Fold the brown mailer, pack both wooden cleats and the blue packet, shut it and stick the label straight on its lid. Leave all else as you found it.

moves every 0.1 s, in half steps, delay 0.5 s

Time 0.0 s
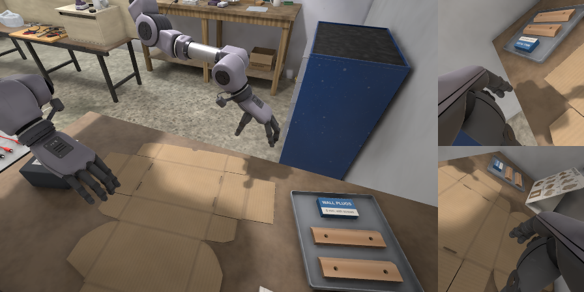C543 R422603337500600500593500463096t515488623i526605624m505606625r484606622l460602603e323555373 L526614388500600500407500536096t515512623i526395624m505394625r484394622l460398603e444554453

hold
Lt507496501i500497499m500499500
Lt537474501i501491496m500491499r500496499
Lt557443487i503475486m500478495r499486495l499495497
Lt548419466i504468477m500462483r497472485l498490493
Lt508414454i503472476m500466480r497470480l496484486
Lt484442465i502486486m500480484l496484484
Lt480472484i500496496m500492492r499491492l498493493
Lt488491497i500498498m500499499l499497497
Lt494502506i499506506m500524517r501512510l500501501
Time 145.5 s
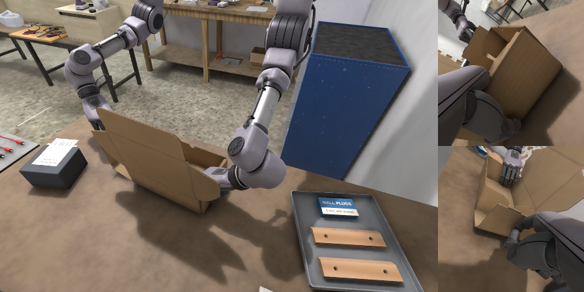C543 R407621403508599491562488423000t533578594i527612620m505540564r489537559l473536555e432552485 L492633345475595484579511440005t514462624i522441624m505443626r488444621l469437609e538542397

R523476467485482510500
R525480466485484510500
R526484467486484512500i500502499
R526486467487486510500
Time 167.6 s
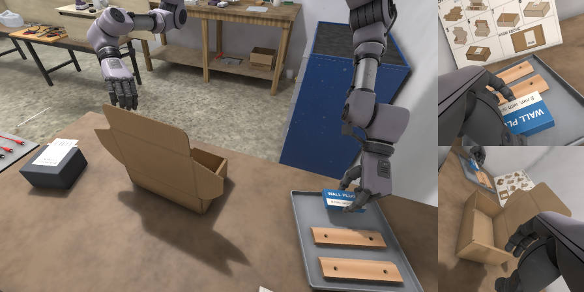C543 R426594405500594467561474425041t515519625i523575626m505575625r487575622l466575609e451553505 L581622337474596498506503600030t514484624i523424626m505455563r488457555l472460551e605537432

R500500500 L473412447t504478496i498522495
L482444466
L493480490
hold
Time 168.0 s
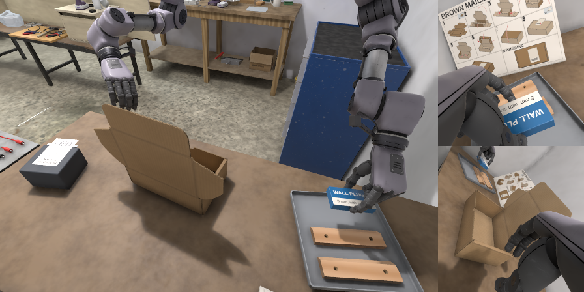C543 R426594404500594467561474425041t515519625i523575626m505575625r487575622l466575609e451553505 L577607328474597498506503600030t514484624i523424626m505455563r488457555l472460551e608534428

hold
L501500499 B499500499
B495502492
B487504480
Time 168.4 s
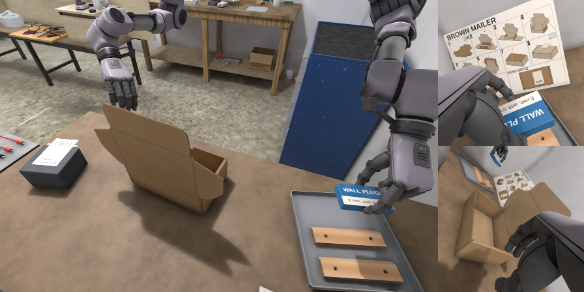C543 R426594404500594467561474425041t515519625i523575626m505575625r487575622l466575609e451553505 L572592319474597498506503600030t514484624i523424626m505455563r488457555l472460551e611529421

B477508465
B468511451
B461514439
B456516432
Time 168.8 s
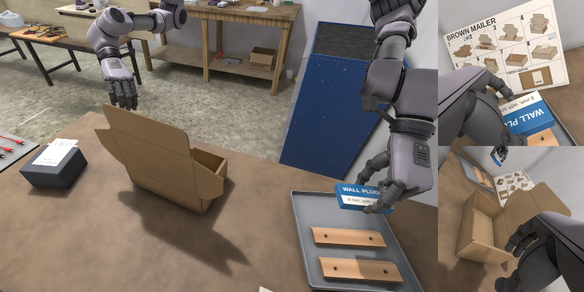C543 R426594405499594467561474425041t515519625i523575626m505575625r487575622l466575609e451553505 L572592319474597498506503600030t514484624i523424626m505455563r488457555l472460551e611529420

B452518426
B450518423
B453517427
B455516430
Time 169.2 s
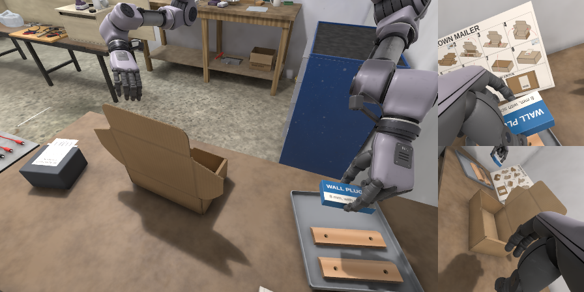C543 R427594422496595468552474419041t515519625i523575626m505575625r487575622l466575609e461553516 L562592320474597501517503598030t514484624i523424626m505455563r488457555l472460551e612529417

B461515439
B467512448
B475509461
B483505474
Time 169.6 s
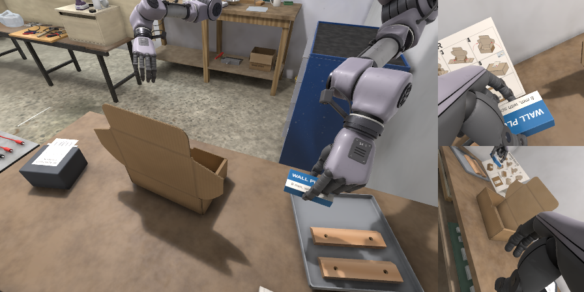C543 R434594455489594469533474409041t515519625i523575626m505575625r487575622l466575609e487553539 L544593326475597507538503592030t514484624i523424626m505455563r488457555l472460551e614529410

B493502489
hold
hold
hold
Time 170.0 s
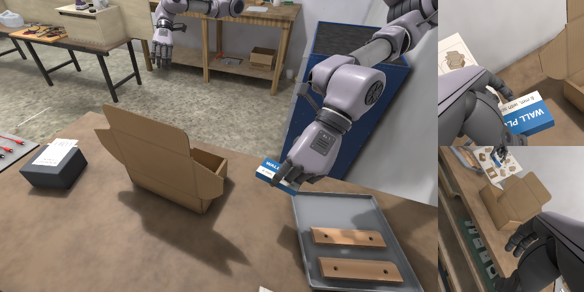C543 R444594479484594471517474405041t515519625i523575626m505575625r487575622l466575609e513553554 L531592333477597511554503584030t514484624i523424626m505455563r488457555l472460551e614529404

hold
hold
hold
R500504500 L500504500
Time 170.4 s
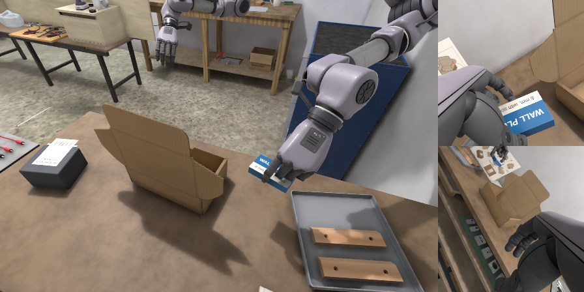C543 R446594483483594472514474404041t515519625i523575626m505575625r487575622l466575609e520553557 L528592335477597512556503583030t514484624i523424626m505455563r488457555l472460551e614529402

R500514500e500514500 L500514500e500514500
R500528500e500530500 L500528500e501530499
R500542500e500542500 L500542500e500542500
R500552500e500542500 L500552500e496548504
R500552500e500542500 L500552500e496548504
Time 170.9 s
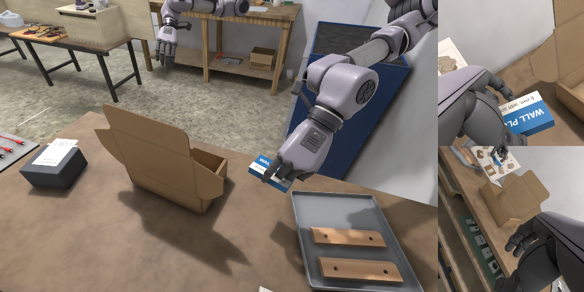C543 R446594483483594472514474404041t515519625i523575626m505575625r487575622l466575609e520553556 L528592335477597512556503583030t514484624i523424626m505455563r488457555l472460551e614529402

R500546500e500542500 L500544500e499544501
R500540500e500540500 L500538500e501540499
R500538500e500542500 L500538500e501540499
R500540500e500542500 L500540500e501542499
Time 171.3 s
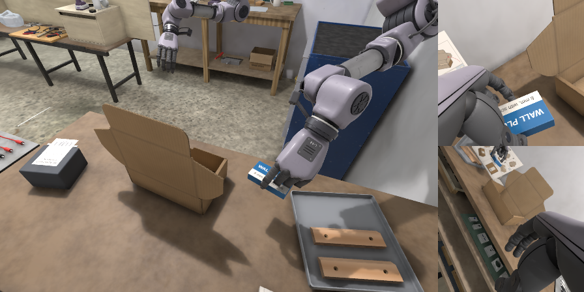C543 R446601483483594472514474404041t515519625i523575626m505575625r487575622l466575609e520559556 L528600335477597512556503583030t514484624i523424626m505455563r488457555l472460551e614535402

R500542500e500542500 L500542500e500542500
R500542500e500542500 L499542499e500542500
R500538500e500542500 L500538500e501540499
R500528500e500542500 L500528500e508532494
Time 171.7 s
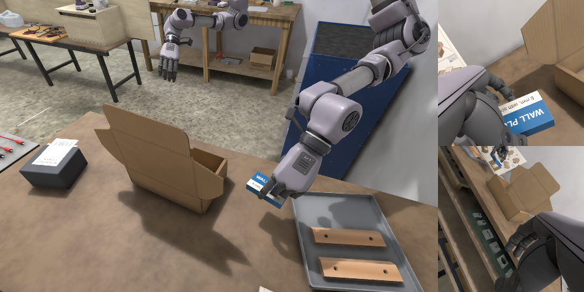C543 R446611483483594472514474404041t515519625i523575626m505575625r487575622l466575609e520568556 L529609335477597512556503583030t514484624i523424626m505455563r488457555l472460551e613545403

R500516500e500526500 L500514500
hold
hold
hold
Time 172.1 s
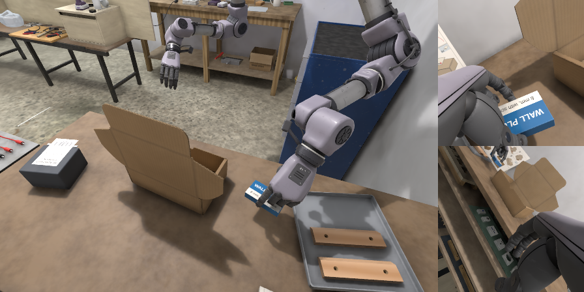C543 R446619483483594472514474404041t515519625i523575626m505575625r487575622l466575609e520577556 L528618335477596512556503583030t514484624i523424626m505455563r488457555l472460551e613553403

hold
L465474513500496500500
L428450528500494500500
L407440539500492500500
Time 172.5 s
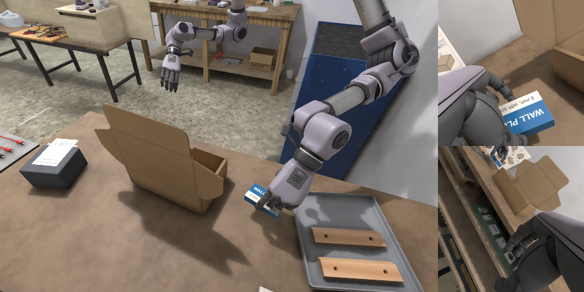C543 R446622483483594472514474404041t515519625i523575626m505575625r487575622l466575609e520582557 L528621335477597512556503583030t514484624i523424626m505455563r488457555l472460551e614558402

L407444541500492500500
L406452543501494499500
L403462546500494497500
L399476550501490499500
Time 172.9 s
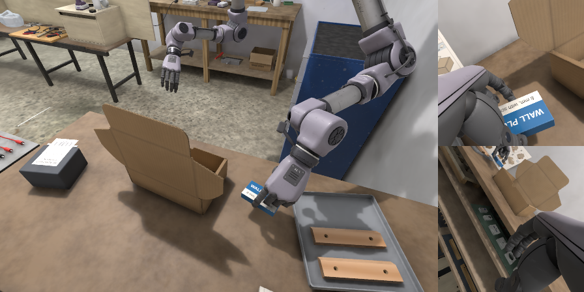C543 R447622483483594472514474404041t515519625i523575626m505575625r487575622l466575609e520582557 L524617337476596512555503584030t514484624i523424626m505455563r488457555l472460551e613559403

L398494552501488499500
L401512549501490499500
L398524549500492500500
L399534544499496501500
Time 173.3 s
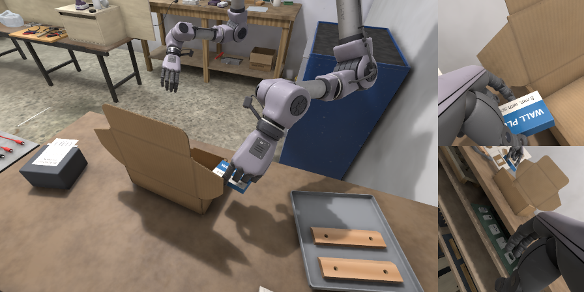C543 R447622483483594472514474404041t515519625i523575626m505575625r487575622l466575609e520582556 L504606345476597511550503586030t514484624i523424626m505455563r488457555l472460551e597570409

L407538539497500503500
L441524524
hold
hold
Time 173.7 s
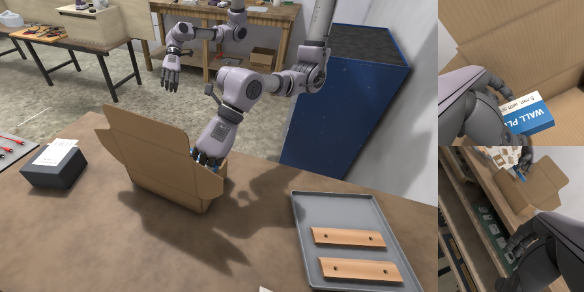C543 R446622483483594472514474404041t515519625i523575626m505575625r487575622l466575609e520582556 L483606356476597510544502590030t514484624i523424626m505455563r488457555l472460551e569579423

hold
L500522500
L499544499
L501552499
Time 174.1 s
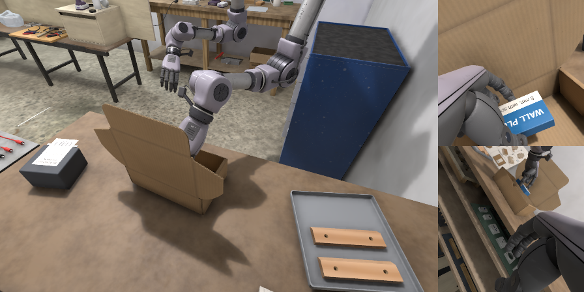C543 R446622484483594472514474404041t515519625i523575626m505575625r487575622l466575609e520582556 L467612362475597509543503590030t514484624i523424626m505455563r488457555l472460551e551578434

L501550499
L501550499
L500552500
L500540500
